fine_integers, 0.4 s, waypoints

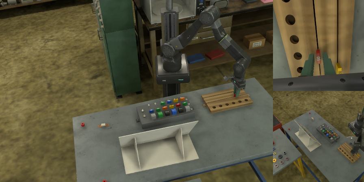R 445 403 49, 0 0 -100, -97 -24 0, 20. Base. Camera 1976 -102 1406, -76 -8 -64, -2 100 -9
44526,40262,4876,24724,-19355,-3,1984,0,0,0

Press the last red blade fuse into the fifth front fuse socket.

44527,40335,3871,24715,-19350,-4,0,-16,-13,-1
